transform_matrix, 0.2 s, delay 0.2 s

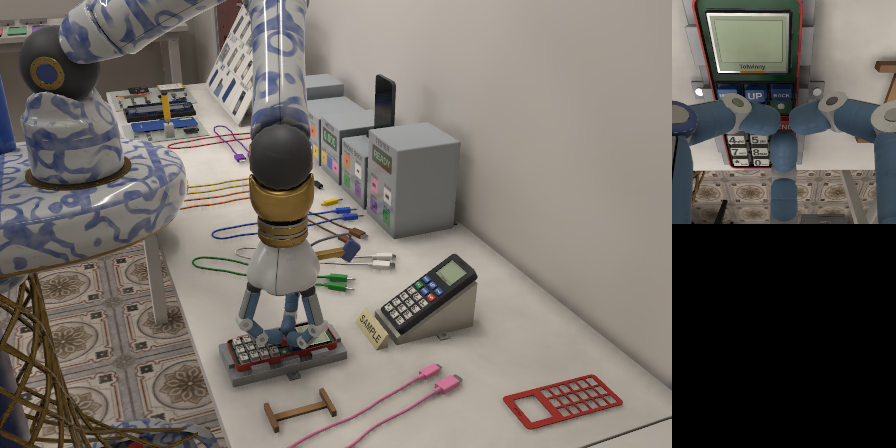R 270 -394 41, -2 -1 -100, -50 -87 2, 8, tips 0 -12 132, 11 6 132, -10 6 132. Base. Camera 59 -1078 567, 34 83 -45, 93 -38 0
matrix: 0.866 -0.500 -0.015 0.270 -0.500 -0.866 -0.012 -0.394 -0.007 0.018 -1.000 0.041; gripper: 0.008; thumb: 0.000 -0.012 0.132; index: 0.011 0.006 0.132; middle: -0.010 0.006 0.132
base: 0.000 0.000 0.000

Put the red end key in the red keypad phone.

matrix: 0.866 -0.499 -0.015 0.270 -0.500 -0.866 -0.012 -0.392 -0.007 0.018 -1.000 0.034; gripper: 0.000; thumb: 0.000 -0.002 0.125; index: -0.003 -0.003 0.120; middle: 0.004 -0.001 0.121
